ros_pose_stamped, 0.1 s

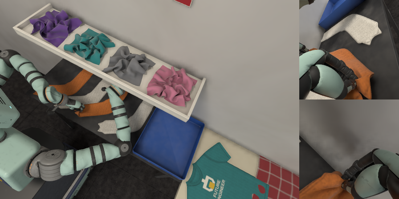R 666 -259 865, 10 0 -100, 100 -1 10, 0, tips 11 39 101, 17 45 104, 2 47 105. L 413 -106 865, 0 0 -100, -55 84 0, 0, tips 12 -41 100, 18 -47 105, 4 -45 104. Base. Camera 228 -551 1776, 45 11 -89, 45 -88 12
right_pose: {position: {x: 0.6660, y: -0.2593, z: 0.8648}, orientation: {x: 0.709, y: 0.704, z: 0.037, w: 0.033}}
right_gripper: {position: 0.0000}
right_thumb: {thumb_x: 0.0106, thumb_y: 0.0390, thumb_z: 0.1014}
right_index: {index_x: 0.0173, index_y: 0.0445, index_z: 0.1042}
right_middle: {middle_x: 0.0022, middle_y: 0.0467, middle_z: 0.1046}
left_pose: {position: {x: 0.4134, y: -0.1057, z: 0.8651}, orientation: {x: 0.284, y: -0.959, z: -0.001, w: 0.001}}
left_gripper: {position: 0.0000}
left_thumb: {thumb_x: 0.0123, thumb_y: -0.0409, thumb_z: 0.1004}
left_index: {index_x: 0.0177, index_y: -0.0470, index_z: 0.1051}
left_middle: {middle_x: 0.0040, middle_y: -0.0451, middle_z: 0.1043}
base: {forward: 0.0000, left: 0.0000, turn_left: 0.000}

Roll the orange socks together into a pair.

right_pose: {position: {x: 0.6631, y: -0.2499, z: 0.8939}, orientation: {x: 0.707, y: 0.702, z: 0.057, w: 0.055}}
right_thumb: {thumb_x: 0.0157, thumb_y: 0.0599, thumb_z: 0.0902}
right_index: {index_x: 0.0163, index_y: 0.0275, index_z: 0.0962}
right_middle: {middle_x: 0.0036, middle_y: 0.0377, middle_z: 0.1003}
left_pose: {position: {x: 0.4104, y: -0.0975, z: 0.8946}, orientation: {x: 0.284, y: -0.959, z: -0.002, w: 0.000}}
left_thumb: {thumb_x: 0.0164, thumb_y: -0.0583, thumb_z: 0.0906}
left_index: {index_x: 0.0167, index_y: -0.0286, index_z: 0.0958}
left_middle: {middle_x: 0.0039, middle_y: -0.0375, middle_z: 0.1002}
base: {forward: 0.0001, left: 0.0000, turn_left: 0.000}
